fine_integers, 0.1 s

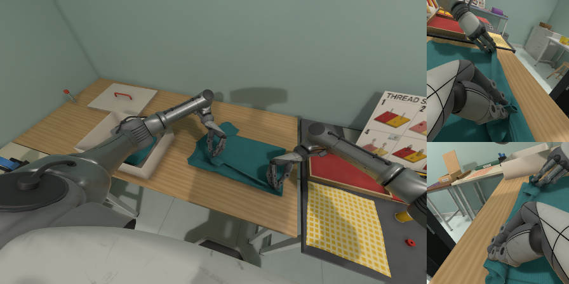R 449 -134 44, -79 0 -62, 0 100 0, 0, tips 17 45 135, 24 52 135, 9 57 136, -11 51 132. L 513 152 47, -79 0 -62, 0 100 0, 0, tips 17 -44 136, 26 -58 136, 6 -57 136, -11 -51 131. Base. Head 18 52. Camera 128 23 654, 58 19 -79, 31 -95 0
44928,-13441,4384,10,-22349,-16,0,1743,4456,13539,2418,5161,13460,936,5686,13644,-1112,5149,13180,51289,15248,4735,9,-22381,44,0,1730,-4390,13565,2602,-5779,13621,574,-5740,13627,-1128,-5139,13145,0,0,0,3127,9063

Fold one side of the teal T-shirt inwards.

44920,-13455,4381,13,-22347,-11,0,1943,6956,12339,2218,4561,13060,636,5286,13244,-1112,5949,13180,51290,15260,4733,10,-22377,40,0,2385,-9090,10912,1909,-3204,12312,511,-4205,12815,-1127,-5173,13098,1,8,-3,3131,9061
